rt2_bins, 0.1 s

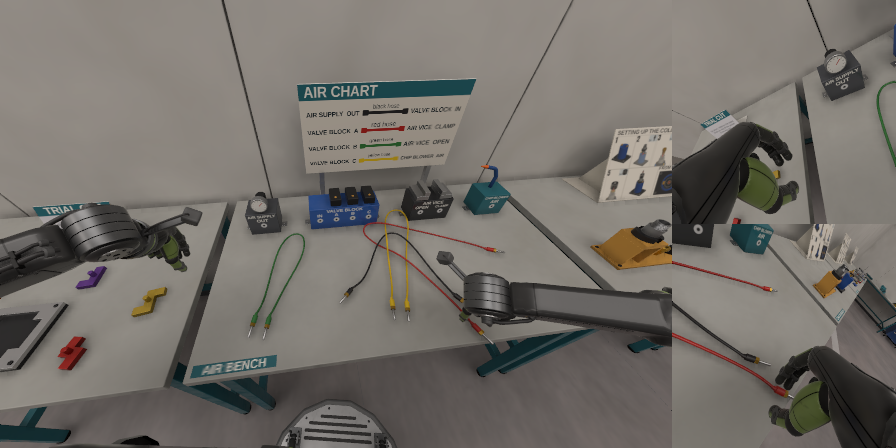R 361 -319 75, -2 4 -100, 47 -88 -4, 28, tips 15 25 125, 24 68 126, 7 68 125, -10 40 66, -21 39 60. L 395 376 206, -1 0 -100, -86 -51 1, 27, tips 15 -26 124, 23 -68 125, 6 -68 125, -10 -40 66, -21 -39 60. Base. Camera 102 4 628, 71 4 -70, 5 -100 0

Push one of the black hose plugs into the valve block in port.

0 132 141 131 128 128 113 182 128 128 128 128 128 128 128 128 128 128 128 128 128 128 128 128 128 128 128 128 128 183 128 128 128 128 128 128 128 128 128 128 128 128 128 128 128 128 128 128
